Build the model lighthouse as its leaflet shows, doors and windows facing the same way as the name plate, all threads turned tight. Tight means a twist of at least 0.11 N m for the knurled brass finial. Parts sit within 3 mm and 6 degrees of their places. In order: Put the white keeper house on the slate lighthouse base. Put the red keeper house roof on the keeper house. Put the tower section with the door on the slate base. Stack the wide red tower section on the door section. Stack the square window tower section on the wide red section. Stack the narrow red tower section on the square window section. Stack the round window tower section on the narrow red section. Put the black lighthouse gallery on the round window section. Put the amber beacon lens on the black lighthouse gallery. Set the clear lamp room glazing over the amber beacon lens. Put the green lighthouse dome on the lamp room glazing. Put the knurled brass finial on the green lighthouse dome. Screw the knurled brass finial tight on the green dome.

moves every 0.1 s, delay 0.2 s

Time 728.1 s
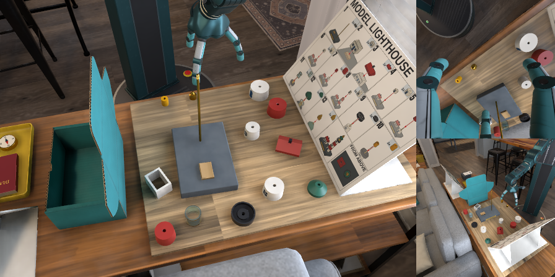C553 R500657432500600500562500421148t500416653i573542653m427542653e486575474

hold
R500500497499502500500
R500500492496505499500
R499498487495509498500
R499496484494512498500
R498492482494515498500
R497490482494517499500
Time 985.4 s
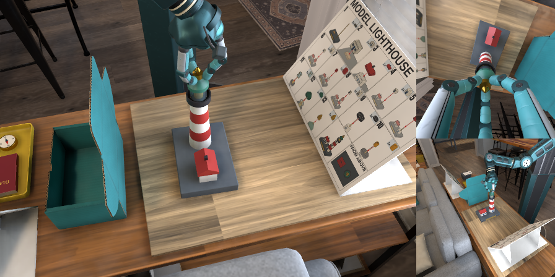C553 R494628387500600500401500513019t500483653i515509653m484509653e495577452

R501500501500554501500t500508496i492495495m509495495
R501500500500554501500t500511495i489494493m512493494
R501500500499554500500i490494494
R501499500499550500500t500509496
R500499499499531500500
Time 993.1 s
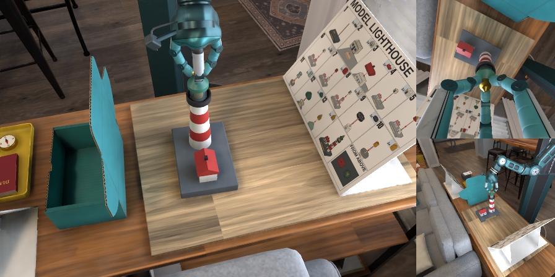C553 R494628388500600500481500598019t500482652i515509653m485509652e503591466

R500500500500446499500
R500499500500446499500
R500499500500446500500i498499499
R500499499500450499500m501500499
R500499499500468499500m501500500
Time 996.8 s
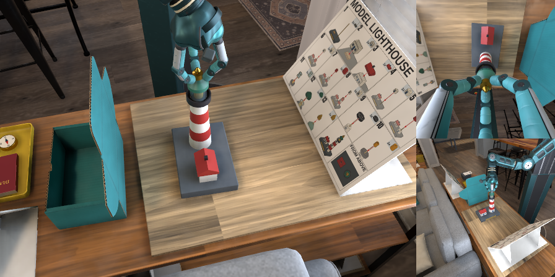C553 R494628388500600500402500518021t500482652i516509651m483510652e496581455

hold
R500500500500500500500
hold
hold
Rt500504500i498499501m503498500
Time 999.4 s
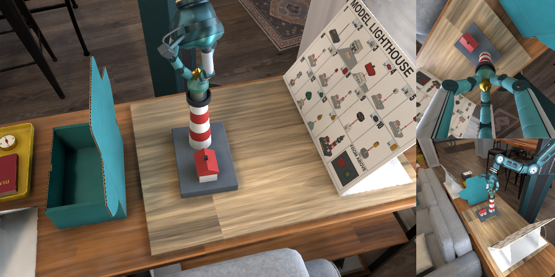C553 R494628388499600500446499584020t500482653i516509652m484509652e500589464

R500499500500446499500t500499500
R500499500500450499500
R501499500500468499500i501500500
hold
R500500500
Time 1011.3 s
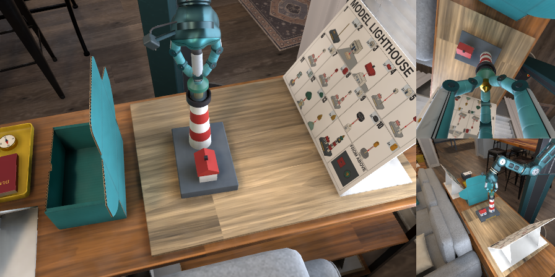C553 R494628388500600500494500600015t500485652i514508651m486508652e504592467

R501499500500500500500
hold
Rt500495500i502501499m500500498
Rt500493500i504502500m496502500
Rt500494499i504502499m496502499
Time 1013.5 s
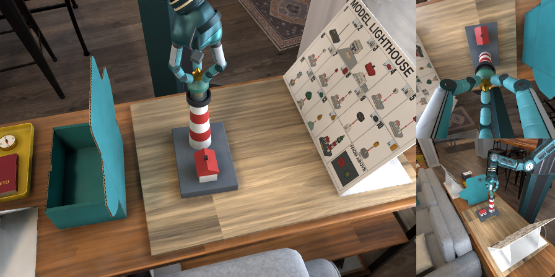C553 R494628388499600500407499537022t500481652i517510651m483510651e496582457

hold
R500500500500498500500t500501500
R500500500500500500500
hold
Rt500504500i498499501m502499501
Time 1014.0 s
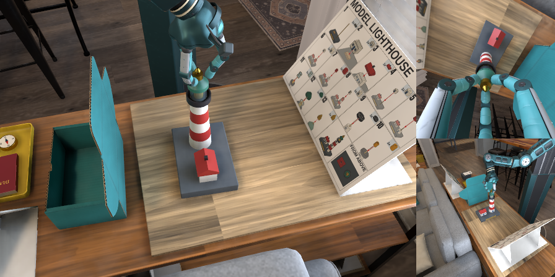C553 R494628388500600500401500490026t500478653i518511652m482511652e494574449

Rt500506500i496498501m503498501
Ri496498500m504498500
R500500500500501500500t500506500i495497500m505497500
Rt500501499i494497499m501499499
Rt500504498i495497497m505497497
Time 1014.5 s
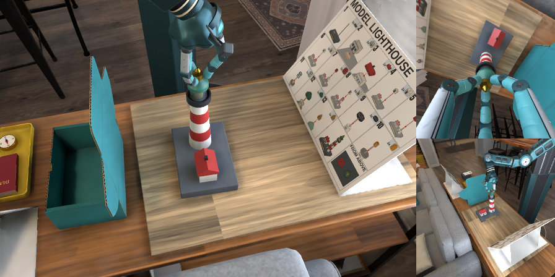C553 R494628388500600500401500490020t500483653i516510653m483510653e494574449

R499500500500504501500t500510495i488493493m513493493
R499500500500521501500t500512494i486492491m515491491
R500499501500539500500m514492492
R500499501500548500500t500513494i486492492m516491491
R500499501500551500500t500514493i484491490m518490490
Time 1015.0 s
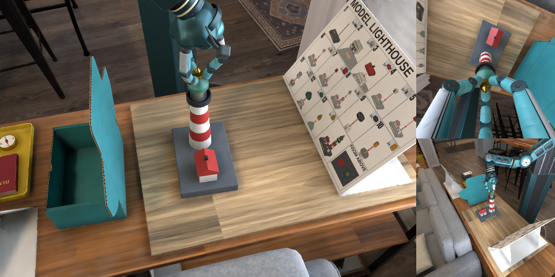C553 R494628387499600500400499504016t500484653i514508652m485509652e495577451

R500499501499551500500t500515492i482490489m519488488
R500499501499551500500
R501499501500551501500
R501499501500548501500
R501499501499534501500
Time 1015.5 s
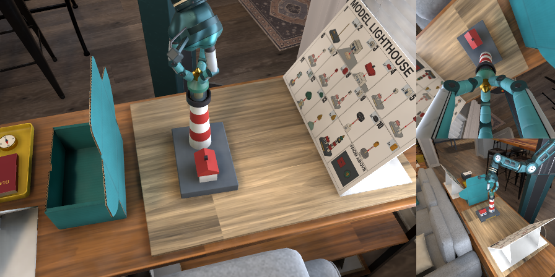C553 R494628387500600500444500583015t500485652i513508652m485509652e500589464

R501499500499518501500
R501499500500508500500
hold
R501499500500501501500
hold
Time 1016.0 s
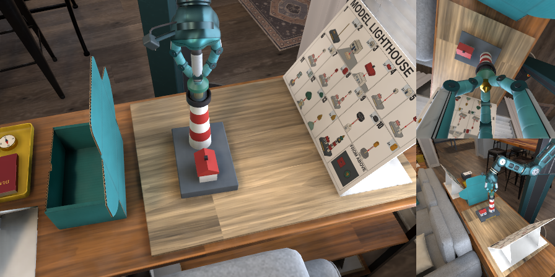C553 R494628388500600500494500600015t500485652i513508652m485509652e504592467

R501499500500500500500
hold
hold
Rt500497499i501500498m501499498
Rt500495498i504502499m496502499
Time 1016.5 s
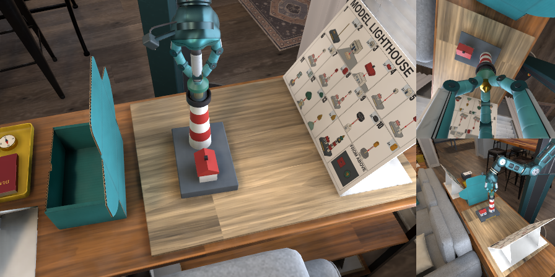C553 R494629388500600500495500600015t500485652i513508652m485509652e504592467

Ri504502499
Rt500494499i504502499m496502499
R500500501t500497501i505503500m496502501
Rt500499502i503502501m498501501
hold
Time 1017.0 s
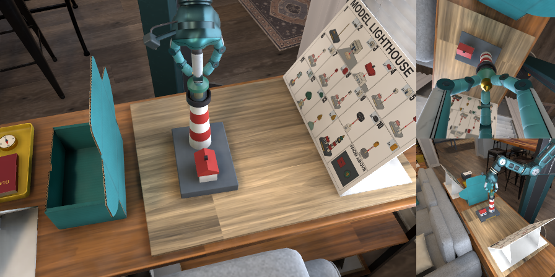C553 R494628387500600500495500600026t500479650i518510651m481511651e504592467

Rm500500501
hold
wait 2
R500500500501477500500m501499499
R500500500501455500500t500503499i496498499m505497498
R499499500499447500500t500500501i499500501m502499500
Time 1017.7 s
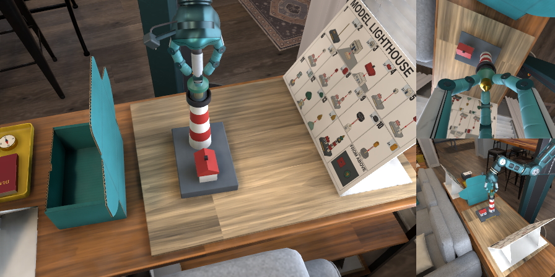C553 R494628388500600500495500600029t500479652i521512652m480512653e504592467

R499500500499446499500t500501500i498499500m502499500
R500499499500446499500t500505498i493496497m507496497
R500499499500446499500t500499500i499500500m499500500
R500499499500446499500m498501501
R499499499500450499500m496502502
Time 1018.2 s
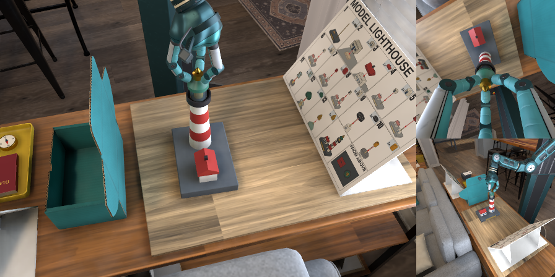C553 R494628388499600500417499555022t500481652i518510652m484509651e497585460

R500499500500469499500
R501499501500489500500
R500500501
hold
Rt500502500i498499500m503498499
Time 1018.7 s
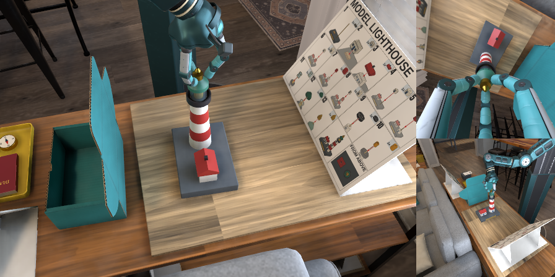C553 R494628388500600499401500490026t500479652i518511652m481511653e494575450

Rt500504500i496498500m505497499
Rt500504500m505497500
Rt500504500i496498500m504498500
R500500500500501500500t500499500i496498500m499500500
Rt500505498i494496497m507496497
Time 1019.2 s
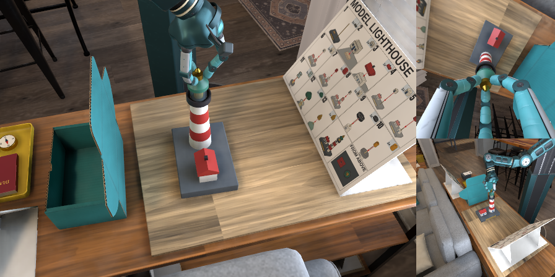C553 R494628388500600500400500490020t500482652i516509652m484509652e494575450

R500500500500504500500t500511495i487493493m514492492
R500500500500521500500t500511495i488493492
R500500500500539500500
R500499501500548500500
R500499501500551500500t500510495i487493493m515491491
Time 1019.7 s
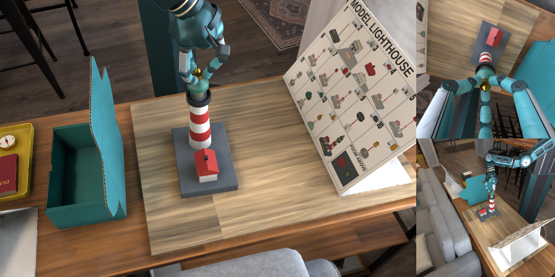C553 R494628387500600500400500504016t500484652i514508652m485508652e495577452

R500500500500551500500t500512494i485491491m517490490
R501500500500551501500t500513493i483490490m518489489
R501499501500551501500
R501499500499548500500
R501499500499533500500
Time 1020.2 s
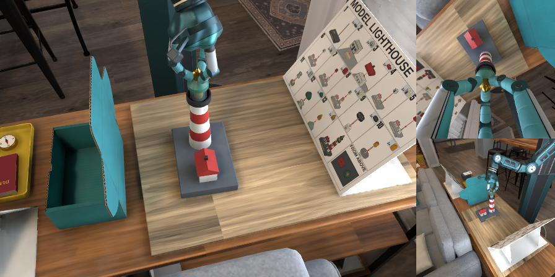C553 R494628388500600501444499583015t500484651i514508651m486508652e500589463

R501499500500517501500
R501499500500508501500
R501499500500504500500
hold
hold
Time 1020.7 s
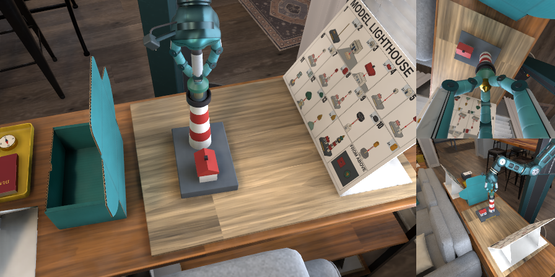C553 R494628388500600500494500600015t500485651i513508651m486508652e504592467

Rt500495500i502501499m500500499
Rt500493500i504502500m496502500
Rt500494499i504502499
Ri504502499m496502499
Rt500501500i505503500m496502500
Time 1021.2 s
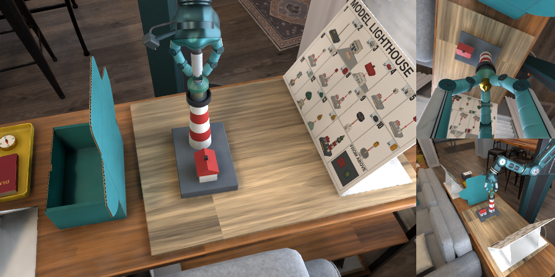C553 R494628388500600500495500600022t500480651i516509651m484509652e504592467

Rt500502501i503502501m498501501
Rt500501501
Rt500500501i500500501
Rt500499501
hold
Rm499500500
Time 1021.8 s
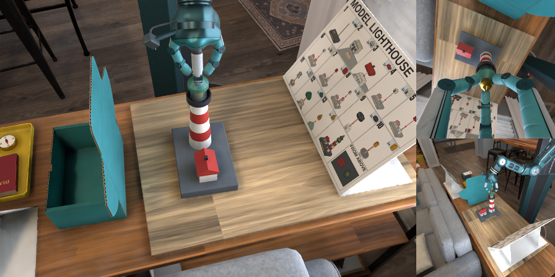C553 R494628388500600500495500600029t500479652i521512652m480511653e504592467

hold
R500500500500496500500i499499500m501499500
R500500500500477500500t500502499i497499499m504498498
R500500500500457500500t500506498i493496498m508495497
R499499500500448500500t500500501i501500500m501500500
R499499500500446500500t500502499i498499499m503498499
R499500499500446499500t500497501i502501502m496502502
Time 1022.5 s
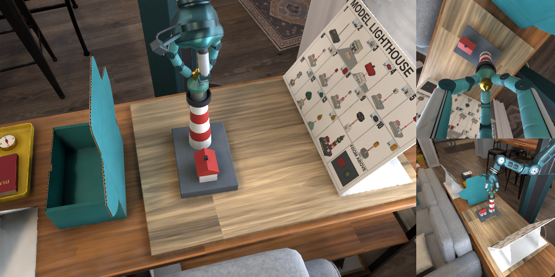C553 R494628388500600500463500593023t500481651i518510651m483510651e502590465

R500500499500446499500
R500499500500446499500t500497501m497502501
R500499500500450499500
R500499500500469499500
R501499500500489500500
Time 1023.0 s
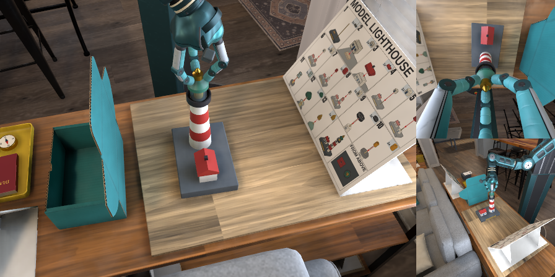C553 R494628388500600500402500518026t500479652i519511653m481511653e495579454

hold
hold
Rt500503500i497498499m502499500
R499500500500501500500t500505500i495497499m504498500
Rt500505500i495497500
